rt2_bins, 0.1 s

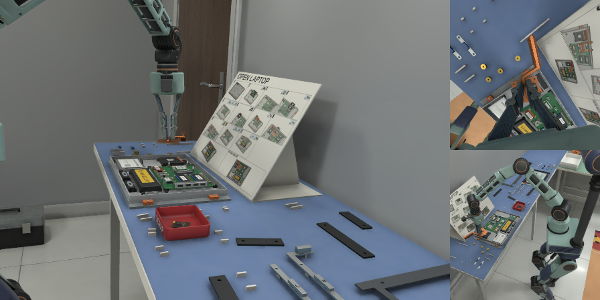R 579 26 82, 3 -6 -100, 79 -61 6, 9. Base. Camera -89 -987 329, 65 73 -23, 76 -65 7

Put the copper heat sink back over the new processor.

0 122 110 128 129 129 142 255 128 128 128
